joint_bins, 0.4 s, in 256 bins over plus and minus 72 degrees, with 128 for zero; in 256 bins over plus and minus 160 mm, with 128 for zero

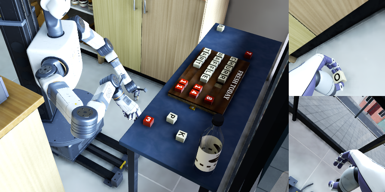R joints 100 54 -111 140 -131 90 -68, 430 -204 494, 0 0 -100, 92 -38 0, 42, tips 15 18 125, 24 75 125, 6 76 125, -10 40 66, -21 39 59. L joints 24 37 -74 63 14 -69 137, 406 397 48, 0 0 -100, -15 -99 0, 26, tips 15 -26 124, 24 -67 125, 7 -67 125, -9 -40 58, -21 -40 53. Torso joints 235. Base. Camera 533 -1181 1588, -3 72 -69, 100 7 3

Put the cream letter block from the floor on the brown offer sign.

128 128 128 128 128 128 128 113 128 128 128 128 128 128 128 128 128 128 128 128 128 128 128 128 130 129 132 128 126 128 29 127 130 128 128 128 128 128 128 128 128 127 127 128 127 127 128 128 128 128
